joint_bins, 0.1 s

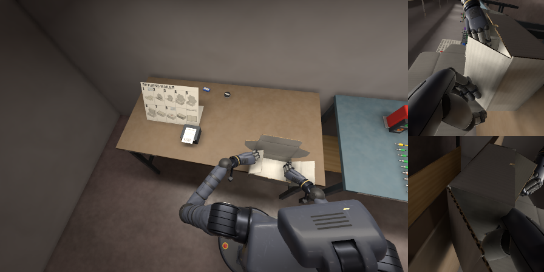R joints -12 22 -22 107 50 -23 -110, 471 -108 888, 89 -1 -46, 1 100 0, 0, tips 16 42 122, 20 54 124, 3 54 124, -13 54 122, -27 53 109. L joints -4 34 -19 113 70 -38 -91, 475 135 946, 71 -18 -69, 1 97 -24, 24, tips 15 -26 124, 20 -63 125, 4 -67 125, -13 -68 122, -28 -70 109. Torso joints 829. Base. Camera 44 220 2022, 42 19 -89, 23 -97 -10

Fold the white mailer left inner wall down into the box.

128 128 128 128 127 128 128 0 128 128 128 128 128 128 128 128 128 128 128 128 128 128 128 130 123 124 128 106 120 138 69 128 128 128 128 127 128 128 128 128 128 128 128 128 128 128 128 128 128 128
